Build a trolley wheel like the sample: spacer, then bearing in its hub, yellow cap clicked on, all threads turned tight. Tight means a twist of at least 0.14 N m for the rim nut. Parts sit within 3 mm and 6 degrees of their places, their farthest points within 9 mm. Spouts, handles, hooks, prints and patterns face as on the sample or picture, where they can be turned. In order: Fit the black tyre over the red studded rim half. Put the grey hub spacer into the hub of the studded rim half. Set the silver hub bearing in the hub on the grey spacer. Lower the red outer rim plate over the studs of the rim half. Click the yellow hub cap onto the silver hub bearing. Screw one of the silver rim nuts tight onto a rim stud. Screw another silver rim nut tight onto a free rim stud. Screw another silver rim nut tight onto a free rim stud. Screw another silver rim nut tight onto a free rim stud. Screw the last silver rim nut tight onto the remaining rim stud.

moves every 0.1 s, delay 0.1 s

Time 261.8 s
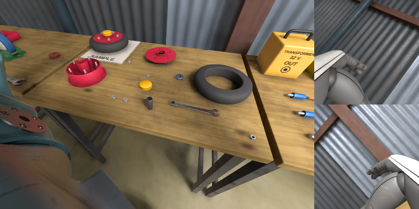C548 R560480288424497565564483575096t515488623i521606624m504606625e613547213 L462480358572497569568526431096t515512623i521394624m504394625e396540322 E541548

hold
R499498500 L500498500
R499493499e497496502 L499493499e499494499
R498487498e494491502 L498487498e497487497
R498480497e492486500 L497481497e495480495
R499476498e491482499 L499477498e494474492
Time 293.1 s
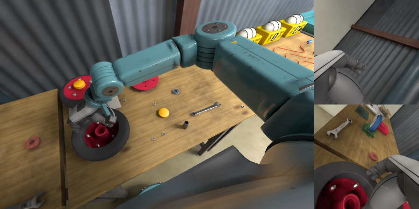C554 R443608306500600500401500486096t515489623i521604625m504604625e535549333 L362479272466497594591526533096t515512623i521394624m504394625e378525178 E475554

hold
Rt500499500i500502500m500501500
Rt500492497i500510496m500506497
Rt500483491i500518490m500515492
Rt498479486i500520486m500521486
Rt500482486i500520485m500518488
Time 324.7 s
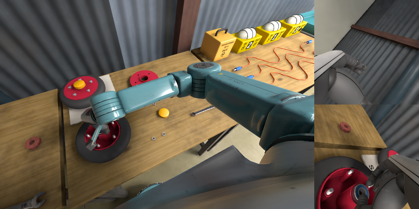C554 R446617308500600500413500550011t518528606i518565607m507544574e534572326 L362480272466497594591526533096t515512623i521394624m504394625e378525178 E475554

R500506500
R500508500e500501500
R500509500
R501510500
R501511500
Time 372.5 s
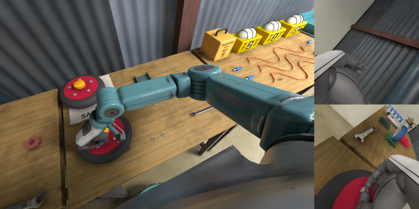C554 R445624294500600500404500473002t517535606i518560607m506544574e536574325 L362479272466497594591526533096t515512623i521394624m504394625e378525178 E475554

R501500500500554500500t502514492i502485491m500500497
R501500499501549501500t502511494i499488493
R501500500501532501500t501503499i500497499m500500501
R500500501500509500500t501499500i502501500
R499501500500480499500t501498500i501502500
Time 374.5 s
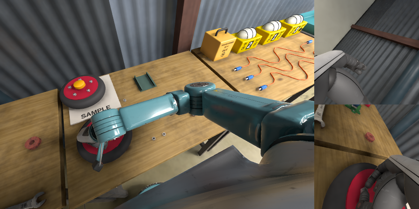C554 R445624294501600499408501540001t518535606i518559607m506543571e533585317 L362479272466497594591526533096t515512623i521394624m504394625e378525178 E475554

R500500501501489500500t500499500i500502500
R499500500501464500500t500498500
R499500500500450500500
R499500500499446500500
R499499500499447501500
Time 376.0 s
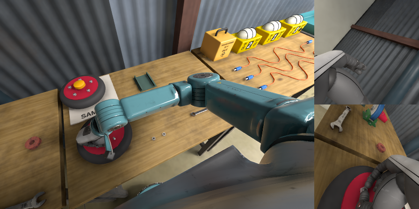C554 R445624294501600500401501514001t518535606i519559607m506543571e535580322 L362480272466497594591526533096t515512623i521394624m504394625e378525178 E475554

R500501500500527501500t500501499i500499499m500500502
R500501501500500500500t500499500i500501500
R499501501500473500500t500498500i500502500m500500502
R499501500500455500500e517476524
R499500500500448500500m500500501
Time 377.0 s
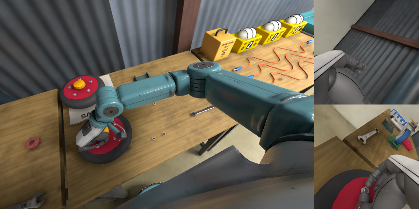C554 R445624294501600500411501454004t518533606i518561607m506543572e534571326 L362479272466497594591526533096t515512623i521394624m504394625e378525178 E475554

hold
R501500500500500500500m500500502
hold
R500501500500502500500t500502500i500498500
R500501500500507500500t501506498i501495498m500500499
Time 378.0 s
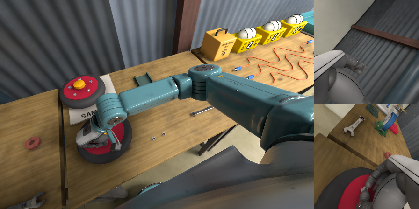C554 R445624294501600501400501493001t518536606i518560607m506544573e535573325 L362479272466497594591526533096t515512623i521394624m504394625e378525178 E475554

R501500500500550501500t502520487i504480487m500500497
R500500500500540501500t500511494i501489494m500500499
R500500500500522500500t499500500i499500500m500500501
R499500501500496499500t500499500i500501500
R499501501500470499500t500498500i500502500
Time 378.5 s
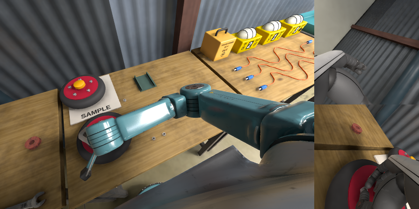C554 R445623294500600500415500553001t518536606i518559608m506544571e530584317 L362479272466497594591526533096t515512623i521394624m504394625e378525178 E475554

R499501500500453500500i500502500m500500501
R499501500499446500500
R499500500499447500500
R499499500499450500500
R499498500499458501500t500501500i500499500m500500502
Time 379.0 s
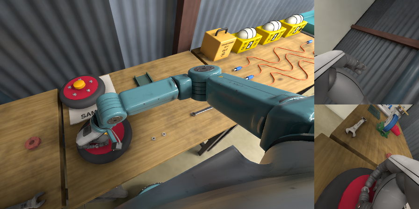C554 R445624294501600501403501474003t518534606i518562608m506544572e536574325 L362479272466497594591526533096t515512623i521394624m504394625e378525178 E475554

R498498500499474501500t501510496i502491496m500500501
R499499499499495501500t502517490i503484490m500500498
R501500500500520500500t503521487i504481488e509517495
R501501500500539499500m500500497
R501501500500550500500i503481487m500500497e509529487
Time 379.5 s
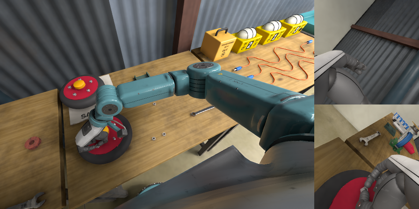C554 R445624294500600500407500462001t518536606i519560607m506544571e534572326 L362479272466497594591526533096t515512623i521394624m504394625e378525178 E475554

R501501501500553500500m500500497
R501501501500555500500t502520487i504481488m500500497
R500501501501552501500t501515491i503486491
R500500501501535501500t500505497i501495497m500500501
R500500501500513501500t500499500i500501500
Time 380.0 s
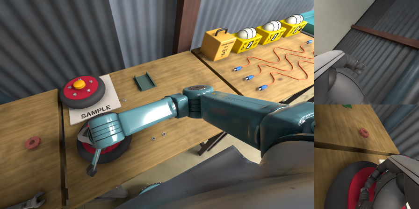C554 R445624294500600500412500548000t518536606i518560608m506544567e532586317 L362479272466497594591526533096t515512623i521394624m504394625e378525178 E475554

R499501502500484500500
R499501501500460500500t500498500i499503500e517480522
R499500500500448500500
R499499500499447500500
R499499500499448500500
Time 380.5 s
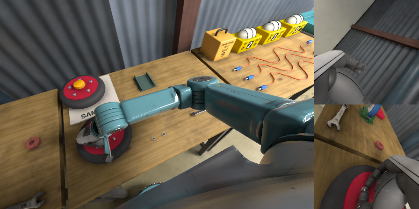C554 R445624294501600501400501500004t518534606i518562608m506544568e535581321 L362479272466497594591526533096t515512623i521394624m504394625e378525178 E475554

R499499499499451501500t499502500i500498500m500500506
R498499500499466501500t500501500i500499500e489482505
R499499500499485501500t500508497i501493497m500500503
R500500500500510500500t500502500i500497500m500500502e505503500
R501501500500531500500t501505497i501495497m500500499
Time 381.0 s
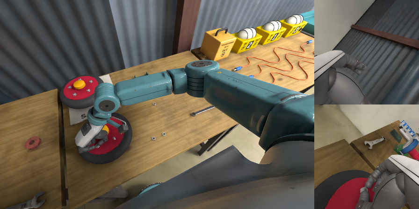C554 R445624294500600500415500447001t517536606i518560607m507543573e533570326 L362479272466497594591526533096t515512623i521394624m504394625e378525178 E475554

R501501500500545500500t502512492i502488493m500500497
R501501500500551500500t503519487i504481487
R501500500500553500500m500500497
R501500500500554501500t503520487m500500497
R500500500500544501500t501511494i502489494m500500499
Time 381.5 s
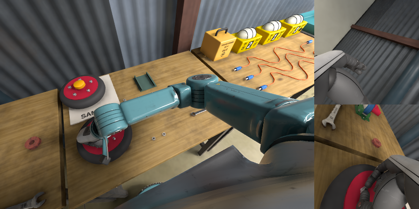C554 R445624294501600500403501526000t518536606i519560607m507543570e535579322 L362479272466497594591526533096t515512623i521394624m504394625e378525178 E475554

R500500500500525501500t499500500i499500500m500500501
R499500500500497500500t500499500i499501500m500500502
R499500500501470499500t500498500i499502500
R499501501500453500500
R499501500500447500500
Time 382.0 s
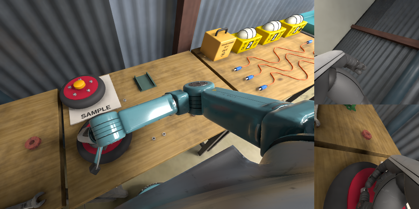C554 R445624294501600500404501529002t517535606i518561608m507543571e533583319 L362479272466497594591526533096t515512623i521394624m504394625e378525178 E475554

R499500500499448500500t500499500m500500501
R499499500499450501500t500499500
R499498500499458501500t500502500i500496500m500500503
R499498500499474501500t501506498i501495498
R499499500499494500500t500500501i500499500
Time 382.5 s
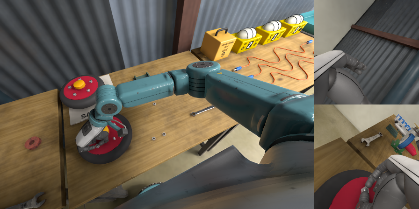C554 R445624294500600500414500449002t517535606i518560608m507543573e534571326 L362479272466497594591526533096t515512623i521394624m504394625e378525178 E475554

R500500501500519500500t500501499i500498499e507507499
R501501501501538500500t501509495i502490495m500500498
R502501500501548500500t502517490i504483490m500500497
R501501500500552500500t503520488i505480487m500500497
R501500500500554500500m500500497
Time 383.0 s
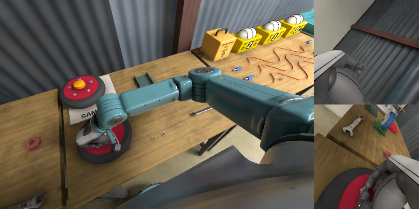C554 R445624294501600500400501496001t518536606i518559608m507543571e536575325 L362479272466497594591526533096t515512623i521394624m504394625e378525178 E475554

R501500500500552501500t502516490i504483490
R501500500500536501500t500506497i501493497m499500500
Rt500500499i500501500m500500502
R499501500500485499500t500499500i500502500
R499501500500461499500t500498500i500503500
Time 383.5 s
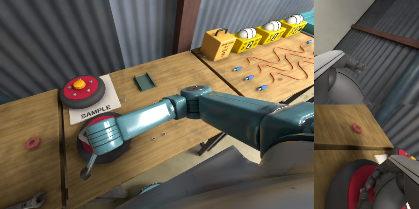C554 R445624294500600500414500551001t518535606i518559608m506543571e531586316 L362479272466497594591526533096t515512623i521394624m504394625e378525178 E475554

R499500501500449500500t500498500i500502500e517472524
R500500500500447500500
R499499500499449500500m500500501
R499499500499451501500m499500503
R498499500499463502500i500499499
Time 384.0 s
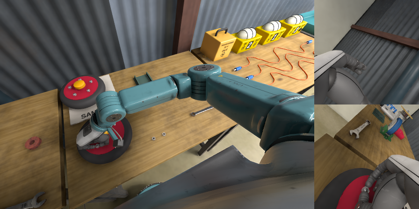C554 R445624294501600501405501468004t518533606i518562608m507543572e535573325 L362480272466497594591526533096t515512623i521394624m504394625e378525178 E475554

R499499500499481501500t500506498i501494497m499500500
R500500499499506500500t499502501i500497500m500500501e503512496
R501500500500531499500t500505498i501495498m500500499e512524493
R501501500500547499500t501512494i502489494m500500498
R501501501501553500500t503519488i504482488m500500497
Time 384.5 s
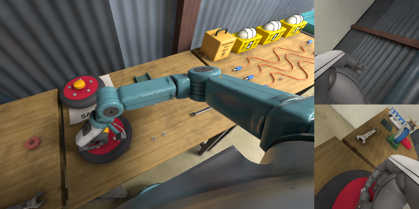C554 R445624294501600500405501470001t518536606i518560608m506543573e535574325 L362479272466497594591526533096t515512623i521394624m504394625e378525178 E475554

R501500501501554501500t503520488i504481487m500500497
R501500501501554501500t502520487i504480486m500500497
R500500501500544501500t501511494i502489494m500500499
R500500501500525501500t500500499i500500499m500500502
R500500501500497500500t500499500i500501500m500500502
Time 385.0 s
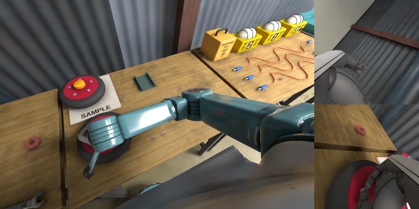C554 R445624294500600500414500551000t518536606i518560608m506543569e532587315 L362479272466497594591526533096t515512623i521394624m504394625e378525178 E475554

R499501501500470500500t500498500i500502500
R499500501500453500500
R499500500500447500500
R499499499499447500500
R499499499499449500500m500500501
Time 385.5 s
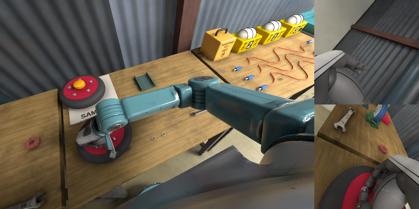C554 R445624294501600501400501491003t518534606i518562608m506543571e536581321 L362479272466497594591526533096t515512623i521394624m504394625e378525178 E475554

R498499500499458501500e489476509
R498499500499476501500t500499500m500500502
Rt500498500i500501500
Rm500500502
hold
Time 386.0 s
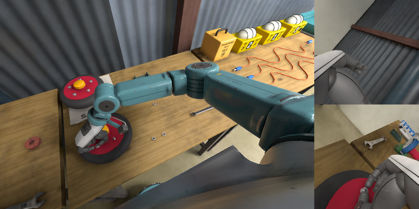C554 R445624294500600500416500446005t518533606i518562608m506543573e533571326 L362479272466497594591526533096t515512623i521394624m504394625e378525178 E475554

Rt500501501i500498500
R500500500500499500500t500501500i500499499
Rt500507497i501493496m500501499
R501500500500514500500t499503500i500496500m500501500e507506499
R501501501500533500500t500504498i501496498
R501501501500546500500t501511494i502490495m500500498
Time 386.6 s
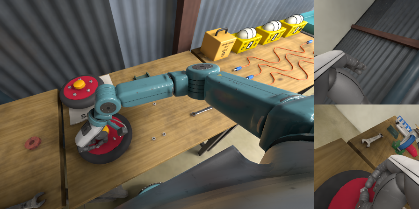C554 R445624294500600500410500457002t518535606i518559607m506544573e534572325 L362479272466497594591526533096t515512623i521394624m504394625e378525178 E475554

R501501500500552500500t503518489i504482488m500500497
R501500500500554500500t503519489i504482488
R501500500500554500500i504481488m500500498
R500500500501541500500t501509495i502490495
R500500500501522500500t500500499i501500500m500500501
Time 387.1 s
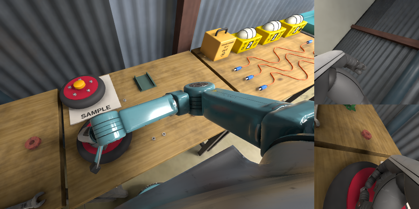C554 R445624294500600499410501544001t518536606i518559608m506544570e533584318 L362479272466497594591526533096t515512623i521394624m504394625e378525178 E475554

R499500500500494500500t500499499i500502499
R499501500500467500500t500499499
R499501500500451500500t500499500i500502500m500500501
R500500501500447500500
R499499500499447500500t500499501m500500501
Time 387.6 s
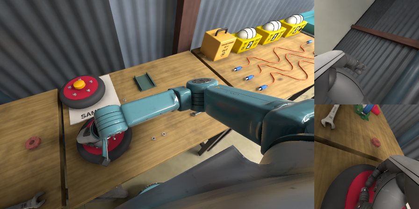C554 R445624294501600501400500508003t518534605i519561607m506544572e535582320 L362479272466497594591526533096t515512623i521394624m504394625e378525178 E475554

R499499500499449500500
R498499500499459501500i499500501m500500502e488477508
R499499500499476501500t500505498i500496498m500500501
R500500500499500500500t499501500i499499500m500500502e501503499
R501500500500526499500t500503499i500497499m500500501e511521493
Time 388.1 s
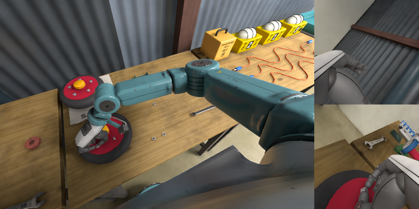C554 R445624294500600500416500446002t518535605i518560607m506544573e533570326 L362479272466497594591526533096t515512623i521394624m504394625e378525178 E475554

R501500500500544499500t501510495i502491495m500500498
R501500501501552500500t502518490i503483490m500500497
R501500501501554501500t502520487i504481487m500500497
R501500500500555501500i504480487m500500497
R500500500500547501500t501513493i501487493m500500499
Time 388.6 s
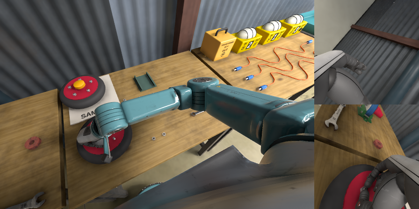C554 R445624294501600500403501522000t519536606i519560608m506543571e536581321 L362479272466497594591526533096t515512623i521394624m504394625e378525178 E475554

R500500500501528500500t500502499i500498499m500500501
R499500501501503500500t501499500i501501500
R499501501500475500500t501498499i501502499
R499501501500455500500
R499500500500447500500t500499500
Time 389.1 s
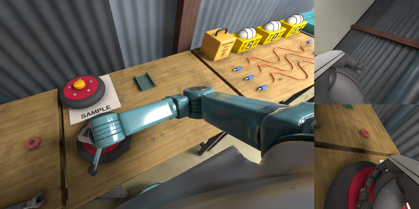C554 R445624294500600500405500533002t519535606i519561607m506543571e533586316 L362479272466497594591526533096t515512623i521394624m504394625e378525178 E475554

R499499500499447500500m500500501
R499499500499448500500t499498501i499501501m500500502
R499499500499454501500t499502501i499498501m500500503e488474510
R498499500499471501500t499502499i499498499m500500502
R499499500499492501500t500510496i501491496m500500499
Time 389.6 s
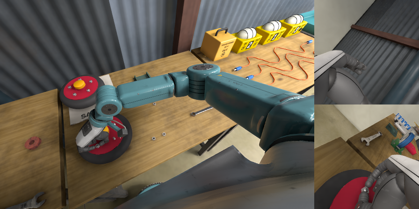C554 R445624294500600500414500449003t518534606i518561608m506543574e534573325 L362479272466497594591526533096t515512623i521394624m504394625e378525178 E475554

R501500500500518500500t500501500i500498500m500500501e508508499
R501500500500538500500t500502499i500497499m500500499
R501501500500549500500m500500498
R501501501500553500500t501503498i501495498
R501500501500554500500t501504498m500500497
